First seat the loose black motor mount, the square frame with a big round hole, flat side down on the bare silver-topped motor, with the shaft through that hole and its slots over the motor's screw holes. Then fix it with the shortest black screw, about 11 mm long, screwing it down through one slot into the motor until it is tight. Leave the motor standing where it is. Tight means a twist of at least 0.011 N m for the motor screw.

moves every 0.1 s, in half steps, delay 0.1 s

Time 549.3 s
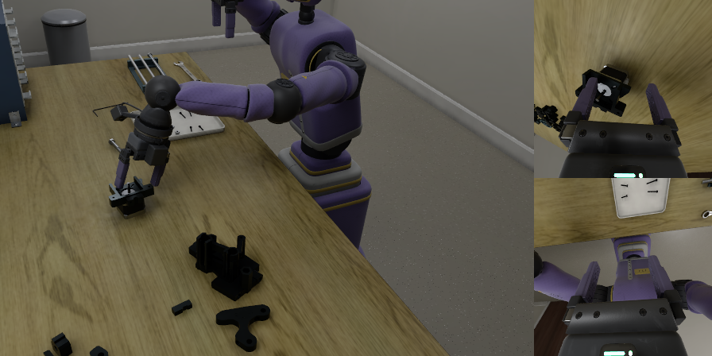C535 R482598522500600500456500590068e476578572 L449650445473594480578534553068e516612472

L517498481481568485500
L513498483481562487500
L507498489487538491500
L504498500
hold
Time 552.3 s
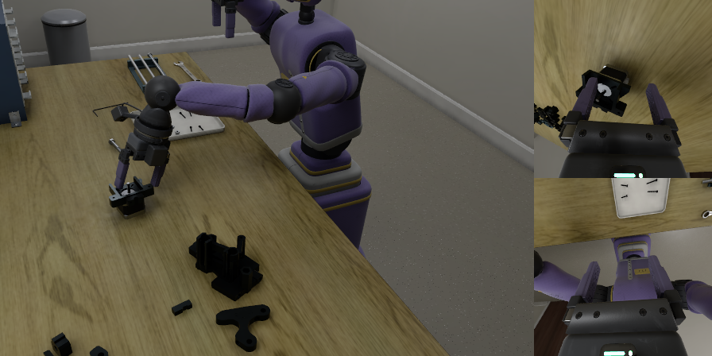C535 R482598523500600500456500590068e476578572 L449650445473594480578534553068e516613472

L517498481481564485500
L513498481483560487500
L507498491489536491500
L504498500496512496500
hold
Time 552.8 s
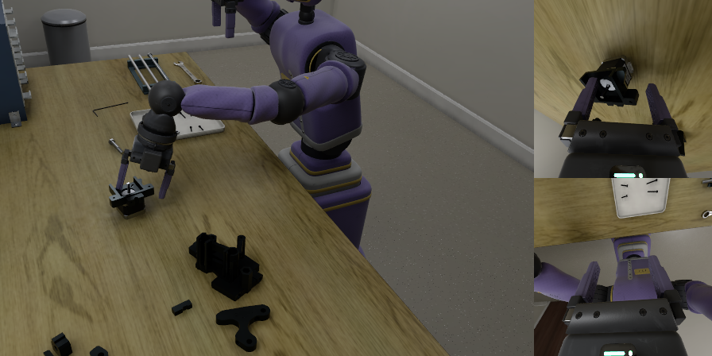C535 R482598523500600500456500590068e476578572 L451650441473594480595530512068e516612471

hold
hold
hold
L502496504
L502494504
L502492504
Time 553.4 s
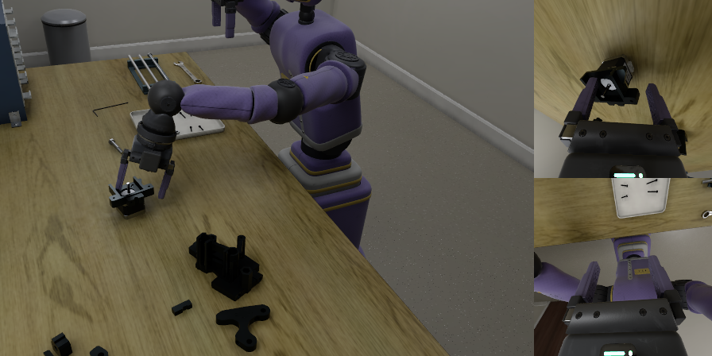C535 R482598522500600500456500590068e476578572 L450649441473594480595530512068e515612472

L502490506502494502500
L499494520511462507500
L496500530519430515500
L490502533523416519500
L484498531525412518500
